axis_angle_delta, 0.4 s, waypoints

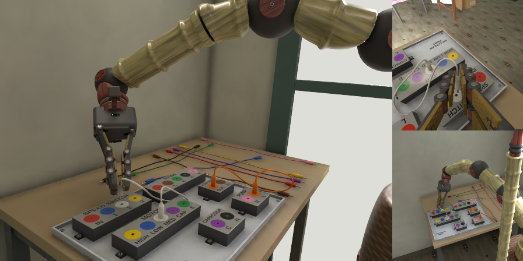R 559 442 88, -69 37 -62, 47 88 0, 9. Camera 107 736 316, 65 -73 -22, -74 -67 6

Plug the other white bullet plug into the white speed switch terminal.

position: -0.4 -0.1 -1.8; rotation: -0.49 -0.87 0.00 3.5; gripper: 0.0
